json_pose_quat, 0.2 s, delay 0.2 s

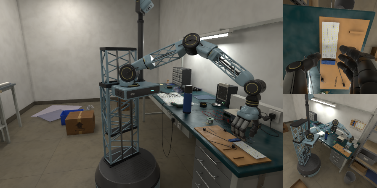R 831 274 95, -1 -1 -100, -44 -90 1, 55, tips 0 -40 176, 30 38 178, 0 38 178, -30 38 179. Base. Camera 1114 -715 548, -76 60 -25, 62 78 0
{"arm": {"position": [0.831, 0.274, 0.095], "rotation": [0.005, 0.974, -0.226, -0.003], "gripper": 0.055, "thumb": [0.000, -0.040, 0.176], "index": [0.030, 0.038, 0.178], "middle": [0.000, 0.038, 0.178], "ring": [-0.030, 0.038, 0.179]}, "base": [0.000, 0.000, 0.000]}

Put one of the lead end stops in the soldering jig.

{"arm": {"gripper": 0.137, "thumb": [0.000, -0.087, 0.178], "index": [0.030, 0.121, 0.161], "middle": [0.000, 0.083, 0.180], "ring": [-0.030, 0.121, 0.160]}}
